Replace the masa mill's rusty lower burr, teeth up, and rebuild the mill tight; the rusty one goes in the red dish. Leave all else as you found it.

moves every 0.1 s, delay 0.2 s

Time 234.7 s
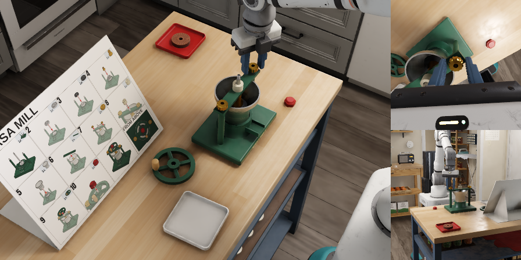C550 R540736498500600500589500545035e604645440

hold
hold
hold
hold
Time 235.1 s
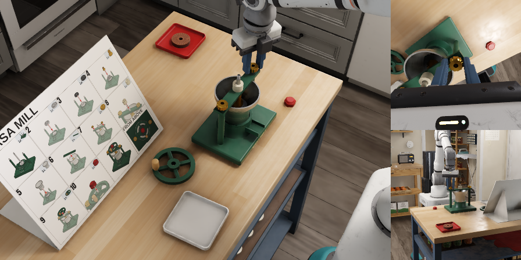C550 R540736498500600500588500547027e604645440

hold
R500500500500523500500
R500500500500545500500
R500500500500556500500
R500500500499556500500
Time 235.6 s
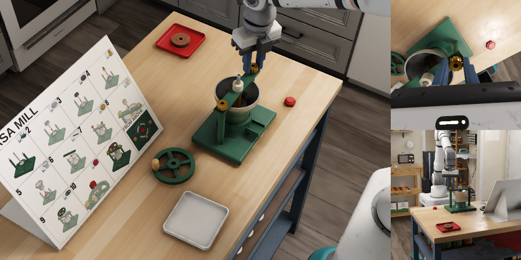C550 R540736498500600500593500537026e604645440

R500500500499556500500
R500500500499556500500
R500500500499557500500
R500500500499557500500
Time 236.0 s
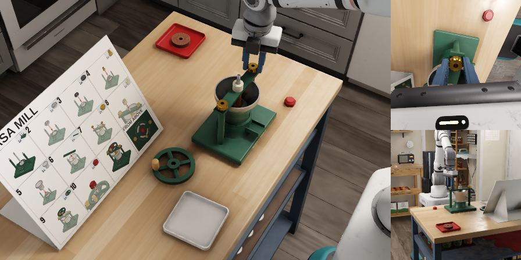C550 R540736498500600500591500459026e604645440

R500500500499556500500
R500500500499556500500
R500500500499557500500
R500500500499557500500
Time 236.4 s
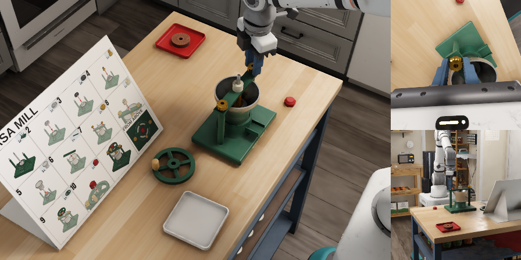C550 R540736498500600500534500406026e604645440

R500500500499556500500
R500500500499556500500
R500500500499557500500
R500500500499557501500
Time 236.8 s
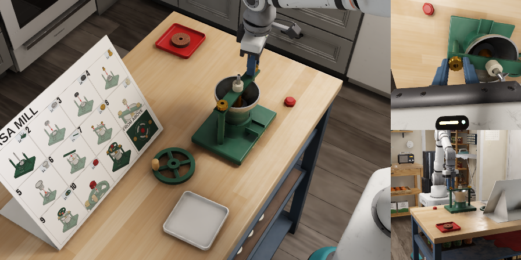C550 R540736498500600501455501411026e604645440

R500500500499556501500
R500500500499556501500
R500500500499557501500
R500500500499557501500
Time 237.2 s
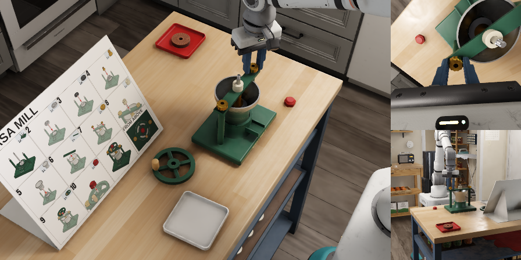C550 R540736498500600500404501471026e604645440

R500500500500556501500
R500500500500556500500
R500500500500556500500
R500500500500557501500
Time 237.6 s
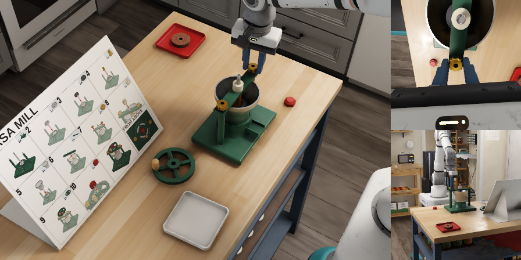C550 R540737498500600500413500549026e604645440

R500500500500557501500
R500500500500556500500
R500500500500556500500
R500500500500554500500
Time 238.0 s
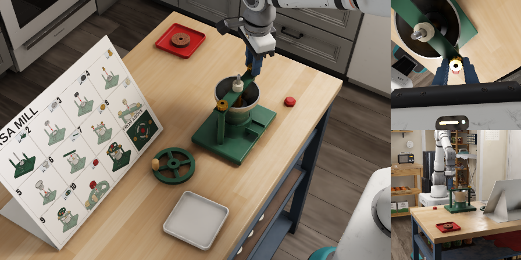C550 R540737498500600500476500597026e604645440

R500500500500540500500
R500500500500524501510
R500500500500511501509
hold
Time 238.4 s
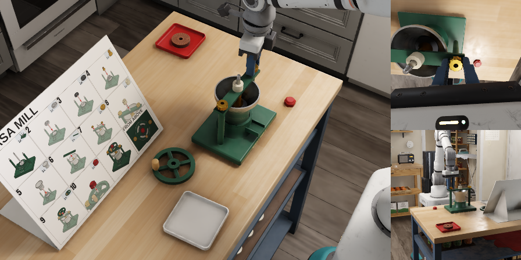C550 R540737498500600500545499589026e604645440

hold
hold
hold
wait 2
R501499500500477499500
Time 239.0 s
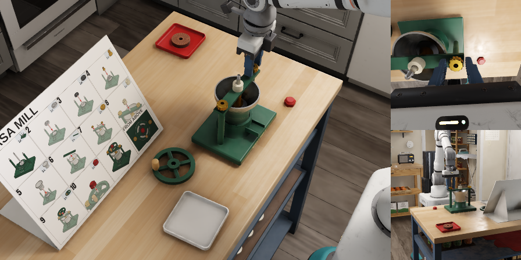C550 R540737498500600500554500584035e604645440

R501499500500454499500
R500500500500443500500
R500500500500443500500
R500500500500443500500
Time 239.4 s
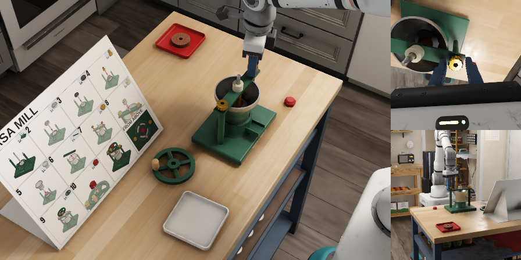C550 R540736498500600500515500599035e604645440

R500500500500442500500
R500500500500442500500
R500500500500443500500
R500500500500443500500
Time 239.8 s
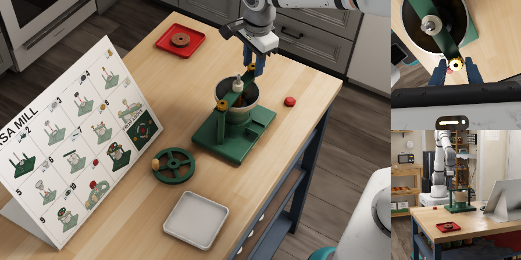C550 R540737498500600500438500578035e604645440

R500500500500443500500
R500499500500442500500
R500499500500442500500
R500500500500443500500
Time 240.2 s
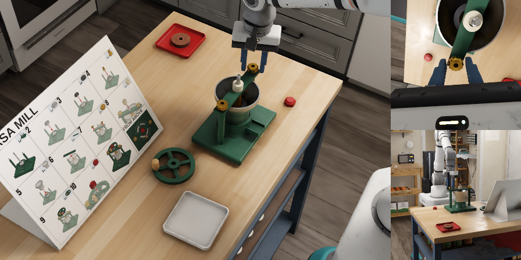C550 R540737498500600500400500508035e604645440

R500500500501443500500
R500500500501442501500
R500499500500442500500
R501500500500443500500
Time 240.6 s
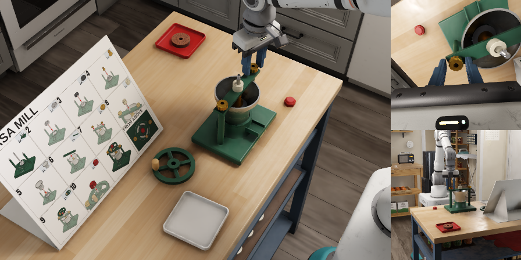C550 R540737498500600501427500432035e604645440

R500500500500443500500
R500500500501443500500
R500500500501442500500
R500500500500442500500
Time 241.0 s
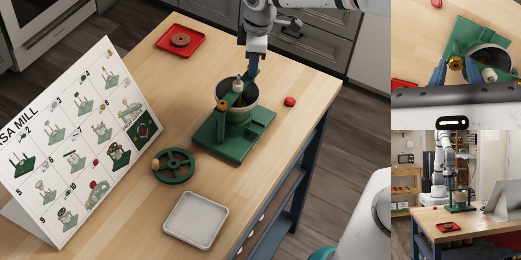C550 R540736498500600500500500400035e604645440

R500500500500443500500
R500500500501443500500
R500500500501443500500
R501499499501442500500
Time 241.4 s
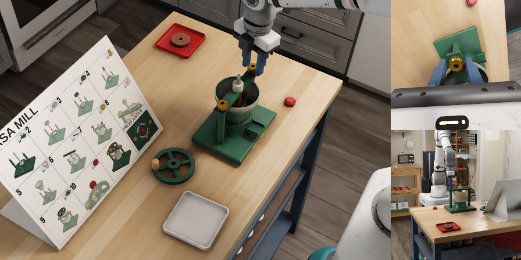C550 R540737498500600500573500432035e604645440

R500500500500442500500
R500500500500443500500
R500500500500447500500
R500499500500465500500
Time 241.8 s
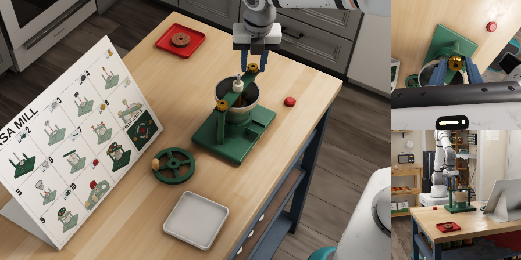C550 R540737498500600500600500508035e604645440

hold
R500500500
R500500500500500500479
hold
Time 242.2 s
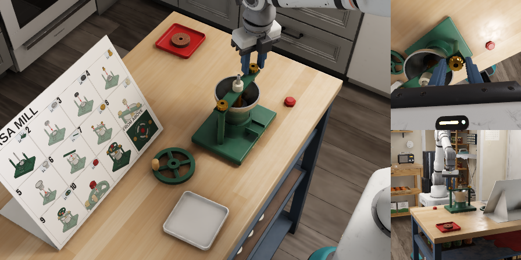C550 R540736498500600500588500547035e604645440

hold
hold
hold
hold
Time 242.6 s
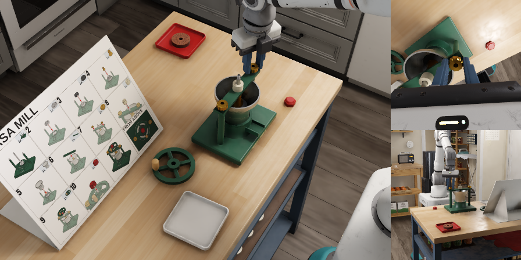C550 R540736498500600500588500547026e604645440

R500500500500523500500
R500500500500545500500
R500500500500556500500
R500500500500556500500
R500500500500556500500
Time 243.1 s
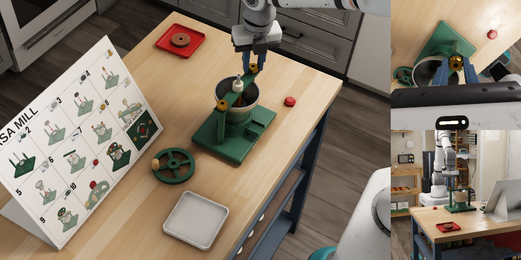C550 R540736498500600500600500508026e604645440

R500500500500556500500
R500500500500557500500
R500500500499557500500
R500500500499556500500
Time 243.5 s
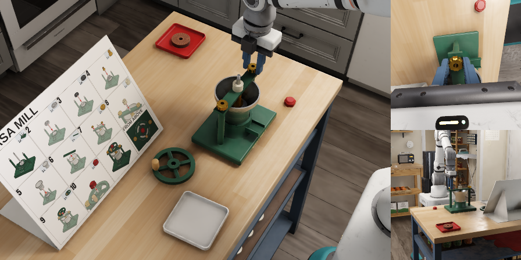C550 R540737498500600500575500434026e604645440

R500500500500556500500
R500500500500557500500
R500500500499557500500
R500500500499556500500
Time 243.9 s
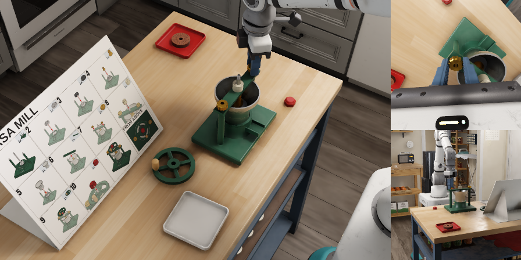C550 R540737498500600501504501400026e604645440

R500500500499556500500
R500500500499557501500
R500500500499557501500
R500500500499556501500
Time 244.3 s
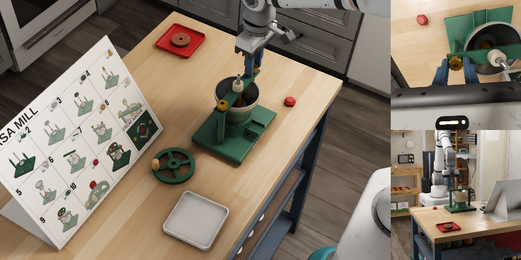C550 R540737498501600500430501428026e604645440

R500500500499556501500
R500500500499557501500
R500500500500557501500
R500500500500556500500
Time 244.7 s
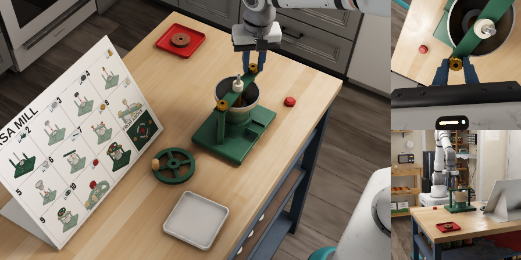C550 R540737498500600500400500501026e604645440

R500500500500556500500
R500500500500556500500
R500500500500557501500
R500500500500557501500
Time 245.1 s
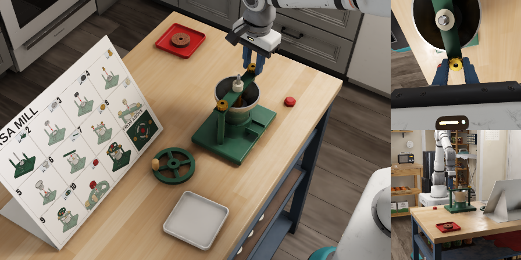C550 R540737498500600500431500573026e604645440

R500500500499556500500
R500500500499556500500
R500500500500554500500
R500500500500540500500
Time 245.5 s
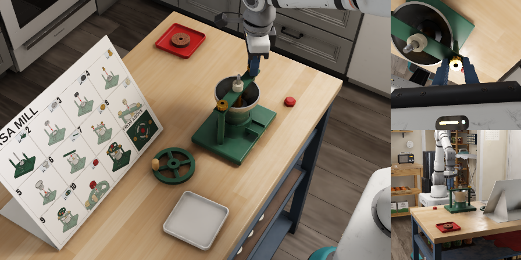C550 R540737498500600500505500600026e604645440

R500500500500524500510
R500500500500511500509
hold
hold
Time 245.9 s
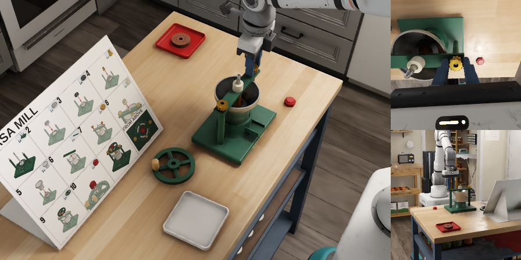C550 R540737498500600500553499585031e604645440

R501500500500496501500
R501500500500478500500
R500500500500458500500
R499500500500447500500
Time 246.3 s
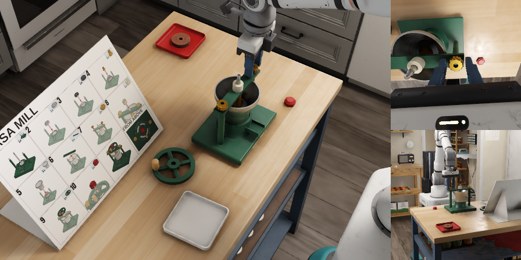C550 R540737498500600500550500587035e604645440

R500500500500445500500
R501499500500445500500
R500499500500445500500
R500500500500445500500
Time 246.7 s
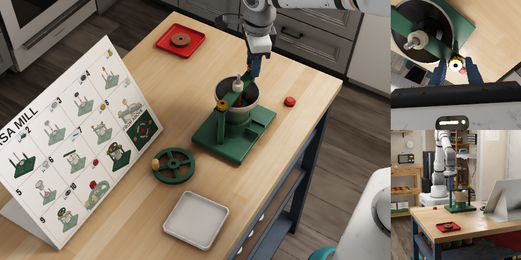C550 R540737498500600500478500598035e604645440

R500500500501445500500
R500500500501446500500
R500500500500446500500
R500500500500445500500
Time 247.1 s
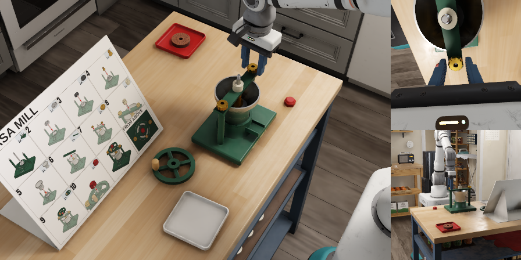C550 R540737498500600501415500553035e604645440

R500500500500445500500
R501499499500445500500
R500500500500445500500
R500500500500445500500
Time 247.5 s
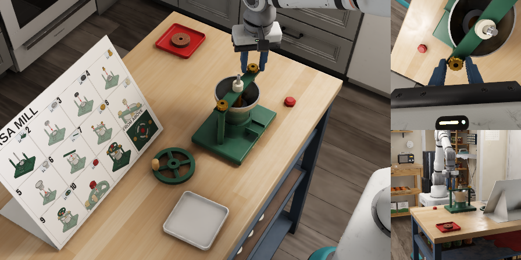C550 R540737498500600500402500478035e604645440

R500500500501445500500
R500499500501445500500
R500500500501446500500
R500500500500446500500
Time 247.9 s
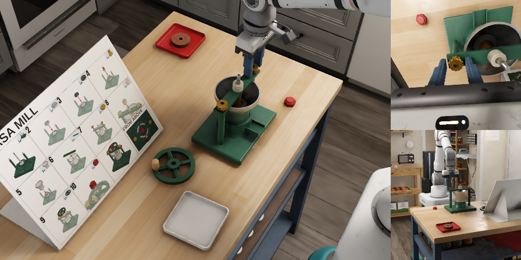C550 R540737498500600500447500415035e604645440

R500500500500445500500
R500500500500445500500
R500500500501445500500
R500500500501445500500
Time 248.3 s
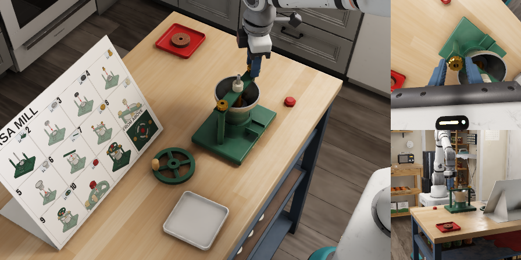C550 R540737498500600500522500402035e604645440

R501499500501449500500
R501500500500467500500
R500500500500487500500
hold
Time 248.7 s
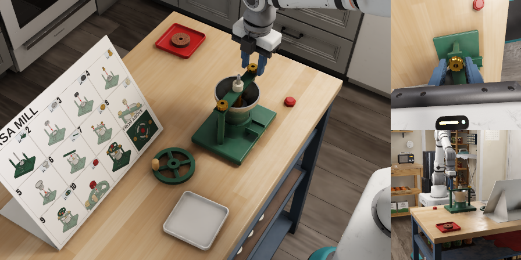C550 R540737498500600500582500443035e604645440

R500499500500500500479
hold
R500500500
hold
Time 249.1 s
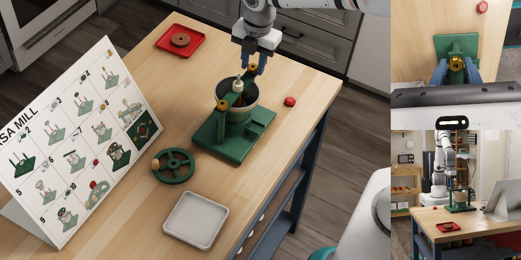C550 R540737498500600500585500447029e604645440

hold
hold
R500500500500524500500
R500500500500547500500
R500500500500558500500
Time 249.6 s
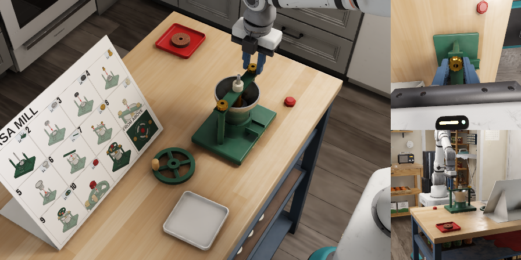C550 R540737498500600500583500445026e604645440

R500500500499558500500
R500500500499558500500
R500500500499558500500
R500500500499559500500
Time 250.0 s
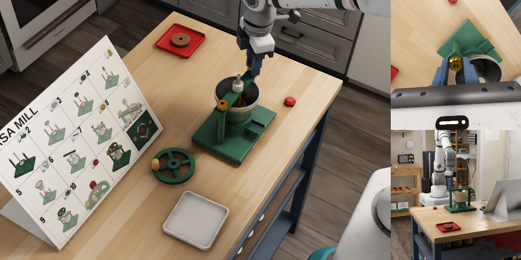C550 R540737498500600500517500401026e604645440

R500500500499559500500
R500500500499559500500
R500500500499558501500
R500500501499558501500
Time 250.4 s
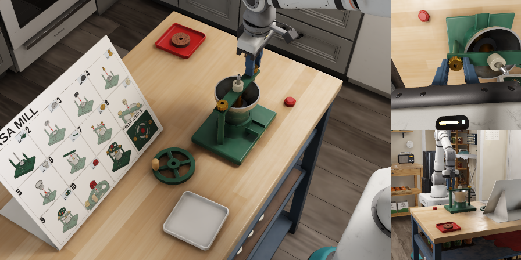C550 R540737498500600501438501421026e604645440

R500500501499559501500
R500500501500559501500
R500500501500559500500
R500500501500558500500
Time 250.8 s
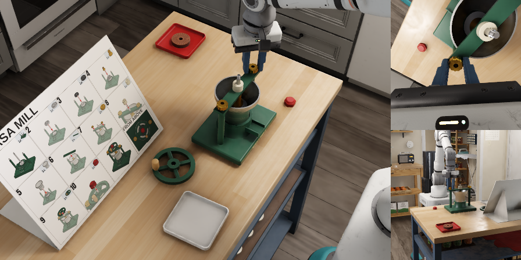C550 R540737498500600500400500493026e604645440

R500500501500558500500
R501500501500559500500
R501500501500559501500
R501500501500559501500
